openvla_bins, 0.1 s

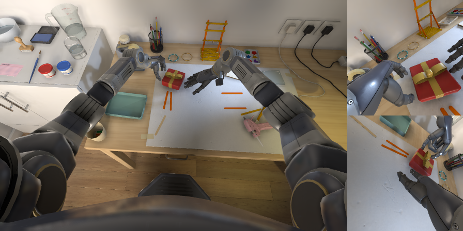R 164 -131 828, 19 52 83, -91 -21 35, 48, tips 69 88 86, 34 145 95, 6 156 99, -23 148 94, -49 122 84. L -66 -227 856, 25 50 83, -25 86 -44, 55, tips 15 -12 125, 24 -81 126, 6 -81 125, -10 -40 66, -21 -39 59. Camera 697, 0 -46 -89

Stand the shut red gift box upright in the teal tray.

126 130 132 128 128 128 127 128 128 128 128 128 128 128 128 128 128 128 128 128 128 128 128 130 132 128 128 128 145 128 128 128 128 128 128 128 128 128 128 128 128 128 128 128
